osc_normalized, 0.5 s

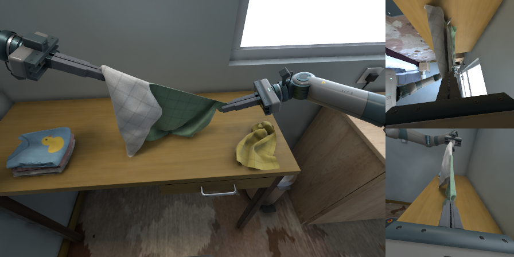R 614 -160 965, 0 95 -31, 100 0 0, 2. L 586 199 1138, -1 -91 -41, 100 -1 0, 2. Base. Head -5 49. Camera 133 -6 1419, 65 -5 -75, -8 -100 0

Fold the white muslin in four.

[0.003, -0.064, -0.001, 0.000, 0.000, 0.000, 1.00, 0.004, 0.044, 0.002, 0.000, 0.000, 0.000, 1.00, 0.000, 0.000, 0.000, 0.000, 0.000]
